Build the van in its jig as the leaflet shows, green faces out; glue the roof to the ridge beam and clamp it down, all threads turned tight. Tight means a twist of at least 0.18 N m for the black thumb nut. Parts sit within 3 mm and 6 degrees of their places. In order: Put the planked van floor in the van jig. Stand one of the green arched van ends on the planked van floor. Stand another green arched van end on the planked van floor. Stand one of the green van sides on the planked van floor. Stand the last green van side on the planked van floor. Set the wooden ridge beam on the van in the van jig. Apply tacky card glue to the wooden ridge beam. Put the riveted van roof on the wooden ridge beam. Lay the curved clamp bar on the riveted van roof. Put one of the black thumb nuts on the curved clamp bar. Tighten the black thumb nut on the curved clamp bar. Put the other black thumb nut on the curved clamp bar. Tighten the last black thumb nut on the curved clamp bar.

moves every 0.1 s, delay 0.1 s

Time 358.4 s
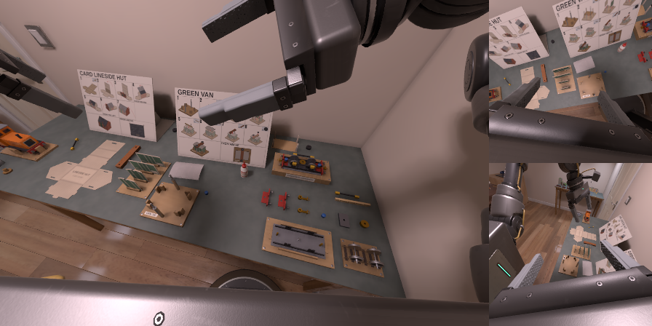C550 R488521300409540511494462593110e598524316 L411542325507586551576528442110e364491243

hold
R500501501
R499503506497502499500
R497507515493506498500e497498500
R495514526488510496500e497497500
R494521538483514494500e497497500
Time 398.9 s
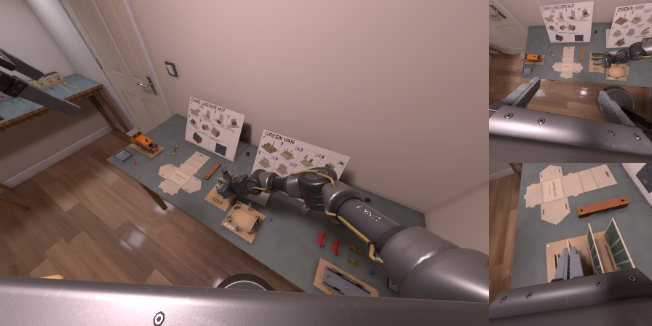C550 R465689364439571536551499586002e553605313 L411541325507586551576528442110e365490242

R504472496499509500500
R507469491500518500500e521489508
R512471487500527500500
R515478483500532501500
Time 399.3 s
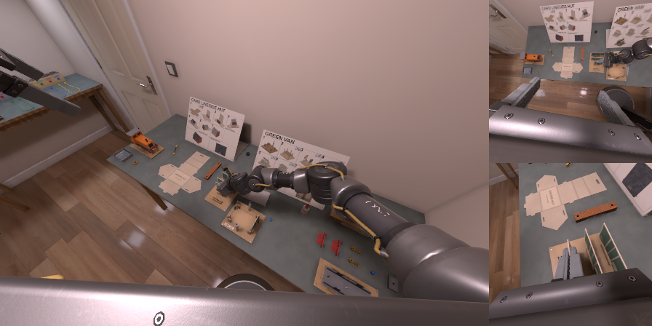C550 R466679363444571543561500579002e560601316 L411541325507586551576528442110e365490242

R516483481500535501500
R517487480500536500500
R517490480500536499500
R517493480500536499500
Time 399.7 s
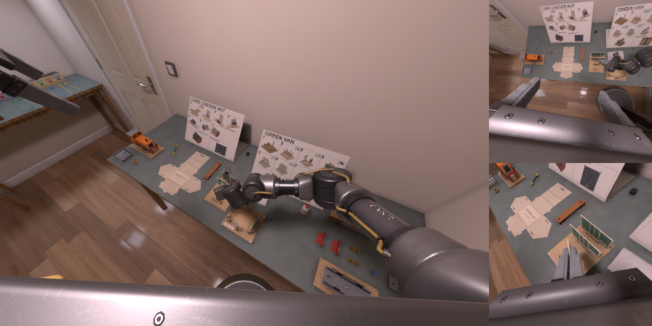C550 R473671356469571564591501543002e562607313 L411540325507586551576528442110e365490242

R517495478500537499500
R518497477501537500500
R518499476500536500500
R517502476500535499500
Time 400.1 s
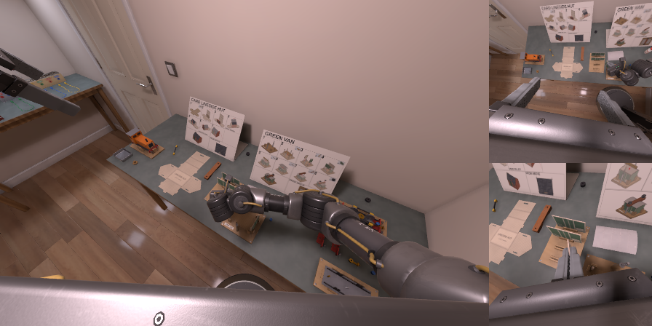C550 R480668347504571571600501493002e553620301 L411540325507586551576528442110e365490242

R514506479500529499500
R510510484500522499500
R506508491500513500500
R503505495500506500500
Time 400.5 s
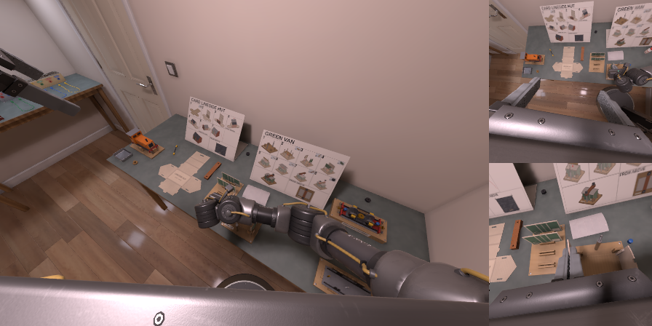C550 R486670339533570563589500454002e544625294 L411540325507586551576528442110e365490242

hold
hold
hold
hold
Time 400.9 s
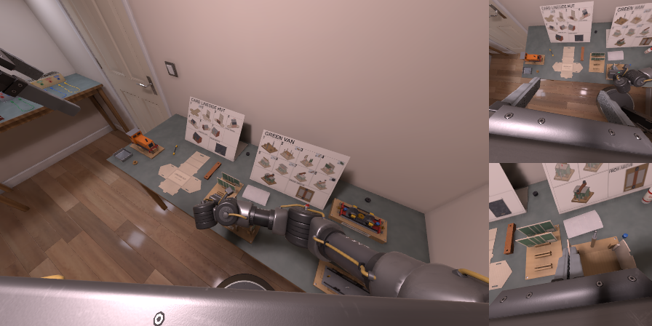C550 R487671338536570561586500449002e543625293 L411540325507586551576528442110e365490242

hold
R499504500499500500500
R499508499
R499510499
R500510500
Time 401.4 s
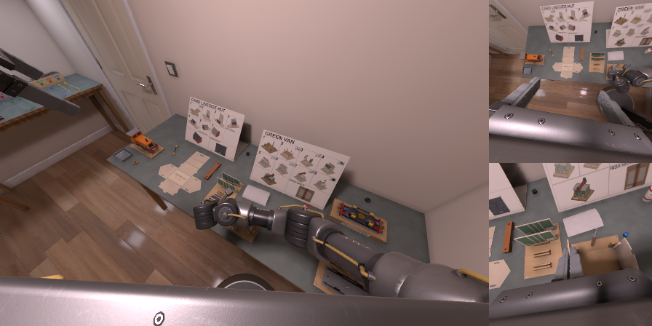C550 R487673338536571561586500449002e542626293 L411540325507586551576528442110e365490242

R500511500
R501513500
R500512499
R500508500
